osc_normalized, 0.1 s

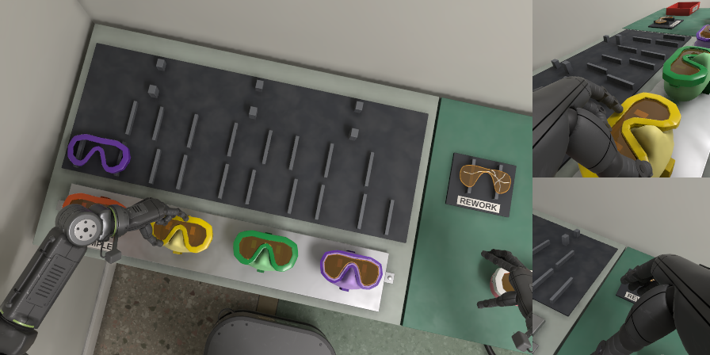R 480 -319 191, -1 46 -89, 100 3 0, 81, tips 12 -9 104, 18 87 105, 3 88 106, -10 88 102, -23 85 88. L 446 307 80, -27 -49 -83, -84 54 -4, 42, tips 15 -3 104, 15 -77 105, 5 -37 62, -8 -34 55, -18 -33 50. Base. Camera 446 114 1146, 14 2 -99, 21 -98 1

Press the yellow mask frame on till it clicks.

[0.000, 0.000, 0.000, 0.000, 0.000, 0.000, -1.00, 0.000, 0.000, 0.000, 0.000, 0.000, 0.000, 0.000, 0.000, 0.000, 0.000, 0.000, 0.000, 0.000, 0.000, 0.000, 0.001, 0.000, -0.005, 0.000, 0.000, 0.000, 0.01, 0.000, 0.000, 0.000, -0.012, 0.010, 0.005, 0.000, 0.000, 0.000, 0.000, 0.000, 0.000, 0.000, 0.000, 0.000, 0.000, 0.000, 0.000]
